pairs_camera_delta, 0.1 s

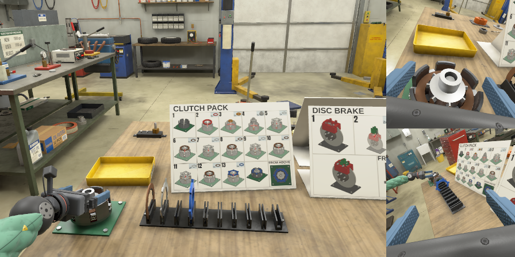R 547 -10 693, -90 9 43, 41 -19 89, 110. L -301 181 876, 25 -5 97, 97 8 -24, 110. Base. Camera 1359, -1 -94 -35

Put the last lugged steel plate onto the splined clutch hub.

R: position x=+0 y=+0 z=+0 rotation rx=+0.1 ry=+0.0 rz=+0.0 | L: position x=-1 y=-24 z=-20 rotation rx=-0.9 ry=+0.5 rz=+3.0 | base forward=+0 left=+0 turn_left=+0.0
